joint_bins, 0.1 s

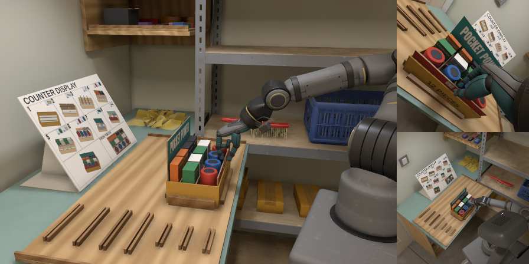R joints 107 60 94 134 -80 33 19, 426 -95 103, 8 -1 -100, 97 25 7, 1, tips 13 30 105, 13 50 106, 5 37 56. Torso joints 511. Base. Camera 77 688 461, 46 -83 -32, -87 -49 1

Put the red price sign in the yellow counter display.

133 132 142 126 139 140 122 20 128 124 128 127 131 128 128 129 129 128 128 128 128
